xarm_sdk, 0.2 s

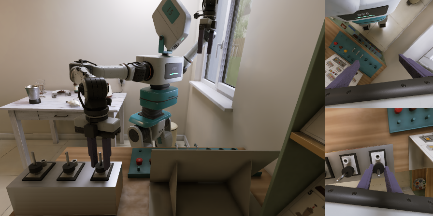R 297 -667 169, 0 0 -100, 92 39 0, 35. L 320 40 546, 0 0 -100, 0 100 0, 128. Base. Camera 720 -933 539, -54 78 -33, 81 59 5
right.set_servo_cartesian([296.8, -667.1, 169.4, -180.0, 0.3, 113.1])
right.set_gripper_position(232)
left.set_servo_cartesian([319.7, 40.3, 545.7, -180.0, 0.0, -179.9])
left.set_gripper_position(850)
base.move(0.0, 0.0, 0.0)

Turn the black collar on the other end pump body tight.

right.set_servo_cartesian([296.9, -667.1, 169.4, -180.0, 0.3, 86.1])
right.set_gripper_position(168)
left.set_servo_cartesian([319.7, 40.0, 545.7, -180.0, 0.0, -179.9])
base.move(-0.2, 0.0, 0.0)
